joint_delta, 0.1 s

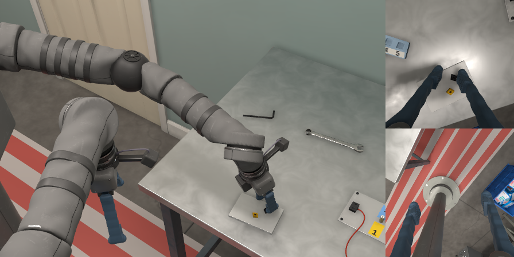R joints 102 38 -89 123 -114 112 -142, 400 -115 250, 0 0 -100, 18 -98 0, 124. L joints 78 2 -91 43 -140 90 48, 722 59 37, 24 13 -96, 49 -87 0, 30. Camera 637 -670 1047, -8 70 -71, 100 5 -7

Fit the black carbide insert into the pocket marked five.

R500500500500500500500500 L505446523372549507408500
